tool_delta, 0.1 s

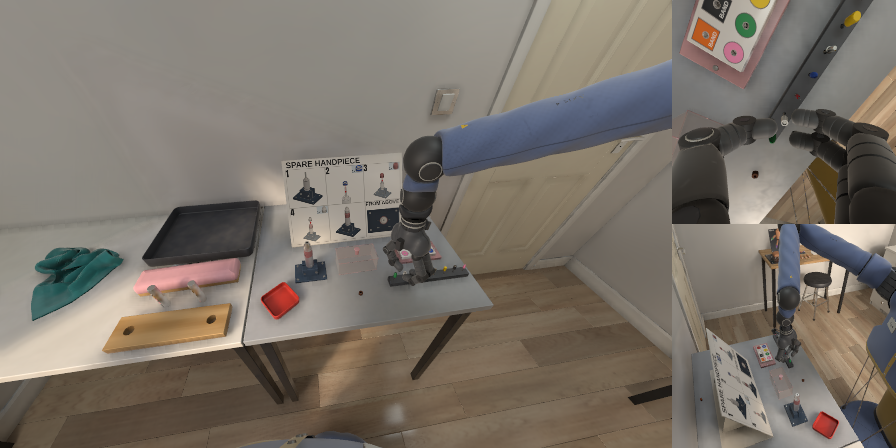R 203 554 410, 6 99 -9, 60 -11 -79, 15, tips 0 -20 158, 15 18 160, -15 18 160. Base. Camera 598, 0 66 75, 100 0 0

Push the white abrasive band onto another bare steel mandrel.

R502507493504500500499t500501500i500500500m500500500 B500500500
